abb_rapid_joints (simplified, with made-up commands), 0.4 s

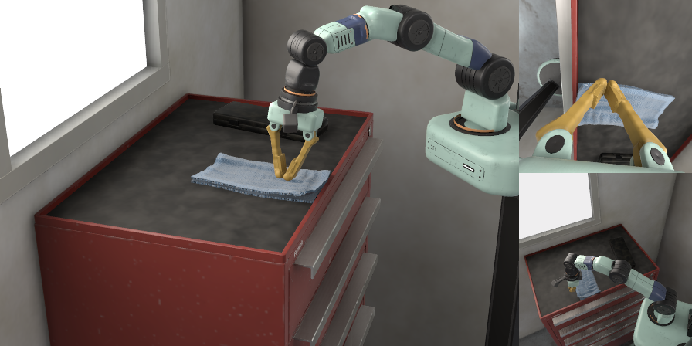R joints -1 51 50 -1 69 -38, 491 3 66, 17 -1 -99, 62 -78 11, 0. Torso joints 780. Camera 1143 1235 693, -40 -82 -41, -90 44 -1
MoveAbsJ [-0.7,51.0,49.7,-0.7,69.5,-38.0], v10, fine, tool0;
g_MoveTo 0.0;
Set_torso [780.2];

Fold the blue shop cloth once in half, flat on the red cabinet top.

MoveAbsJ [-2.9,53.5,44.6,0.1,73.9,-39.9], v60, fine, tool0;
g_MoveTo 0.1;
